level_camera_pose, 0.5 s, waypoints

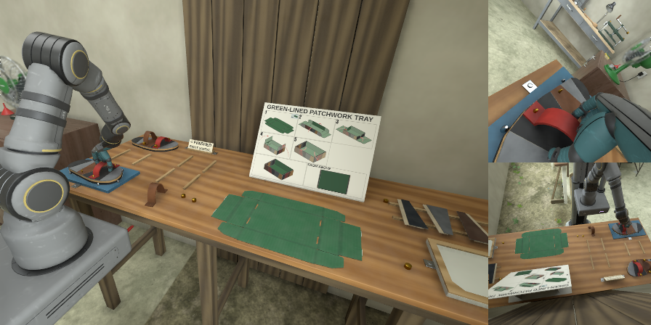R -504 440 797, 1 100 1, -91 0 41, 26, tips 13 13 104, 13 66 105, 5 37 62. Base. Camera 486, 1 45 89, 100 -3 0
R374610449501600501409500541026t500500500i500500500m500500500 B500500500

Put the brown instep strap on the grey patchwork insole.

R376597447501600501409500541026t500499500
